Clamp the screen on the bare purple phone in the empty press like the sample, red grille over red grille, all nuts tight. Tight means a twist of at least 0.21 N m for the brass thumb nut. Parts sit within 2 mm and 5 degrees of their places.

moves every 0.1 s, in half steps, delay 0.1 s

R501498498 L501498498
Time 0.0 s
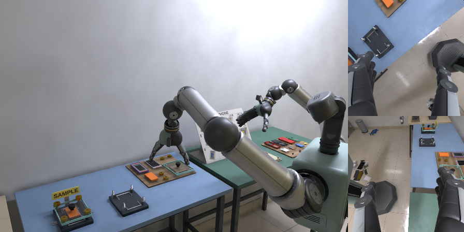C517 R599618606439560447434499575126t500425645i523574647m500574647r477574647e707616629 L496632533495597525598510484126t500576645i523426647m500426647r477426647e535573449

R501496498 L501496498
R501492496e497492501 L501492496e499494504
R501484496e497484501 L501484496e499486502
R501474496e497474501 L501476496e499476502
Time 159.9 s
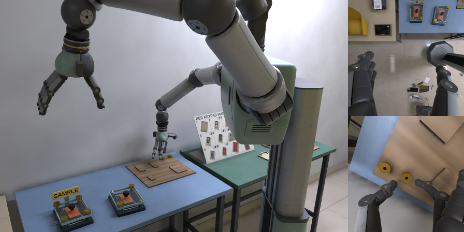C517 R483687671500600500469500405037t500472644i523602629m500526646r477601630e533565643 L434550437480597516586510550126t500576645i523426647m500426647r477426647e517491397

R500498496
hold
R501496496
hold
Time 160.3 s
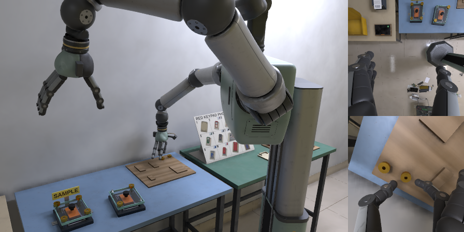C517 R483687671500600500469500405037t500472644i523602629m500526646r477601630e533565643 L434550437480597516586510550126t500576645i523426647m500426647r477426647e517491397

hold
R503512499
R503528497500502500500
R503530497
R501524498
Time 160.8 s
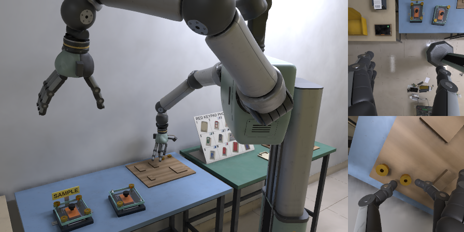C517 R483691671500600500468500405037t500472644i523602629m500526646r477601630e531568642 L434550437480597516586510550126t500576645i523426647m500426647r477426647e517491397

R503512499
R503502499
hold
Rt500501500m500499500r500501499
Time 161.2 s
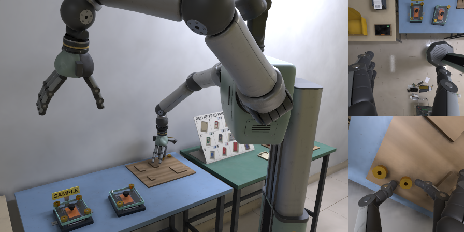C517 R483694671500600500468500405037t500472644i523602629m500526646r477601630e530570640 L434550437480597516586510550126t500576645i523426647m500426647r477426647e517491397

Rt500504500m500495500
Rt500508500m500492500
Rt500510500m500489500
Rt500501500m500497499
Rt500504499i500496503m500493498r500499500
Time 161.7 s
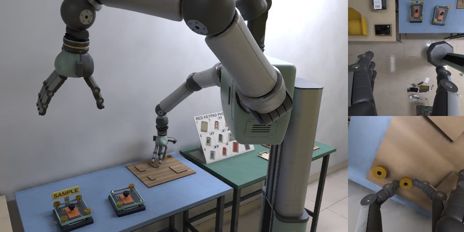C517 R483694671500600500468500405025t500478645i523602629m500520647r477601631e530570640 L434550437480597516586510550126t500576645i523426647m500426647r477426647e517491397

Rt500507497i500494505m500488495r500496503
Ri500494505r500493505
Rt500509497i500494505r500494504
Rt500508498i500494505r500497502
